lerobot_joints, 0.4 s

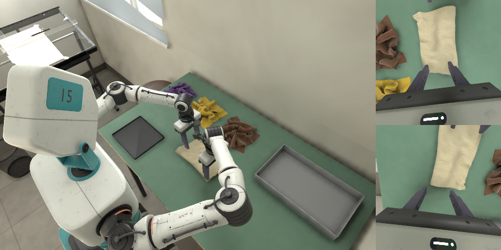R joints 110 34 -115 96 -74 76 -33, 478 -163 72, 0 0 -100, 100 1 0, 76. L joints 93 15 -93 75 95 -83 -30, 525 26 63, 1 -10 -99, -100 -1 -1, 63. Torso joints 272. Base. Camera 82 -532 1025, 40 52 -76, 74 -67 -7
{"right_j1.pos": 110.1, "right_j2.pos": 33.7, "right_j3.pos": -114.7, "right_j4.pos": 96.5, "right_j5.pos": -74.3, "right_j6.pos": 75.6, "right_j7.pos": -33.3, "right_grip.pos": 60, "left_j1.pos": 92.6, "left_j2.pos": 15.0, "left_j3.pos": -93.3, "left_j4.pos": 75.2, "left_j5.pos": 95.4, "left_j6.pos": -82.6, "left_j7.pos": -29.8, "left_grip.pos": 49, "t1.pos": 272.0, "forward.pos": 0.0, "left.pos": 0.0, "turn_left.pos": 0.0}

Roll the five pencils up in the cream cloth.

{"right_j1.pos": 110.1, "right_j2.pos": 33.6, "right_j3.pos": -114.7, "right_j4.pos": 96.5, "right_j5.pos": -74.3, "right_j6.pos": 75.6, "right_j7.pos": -33.2, "right_grip.pos": 60, "left_j1.pos": 95.9, "left_j2.pos": 22.3, "left_j3.pos": -95.8, "left_j4.pos": 89.0, "left_j5.pos": 95.9, "left_j6.pos": -85.9, "left_j7.pos": -23.4, "left_grip.pos": 61, "t1.pos": 272.2, "forward.pos": -0.1, "left.pos": 0.0, "turn_left.pos": 0.0}
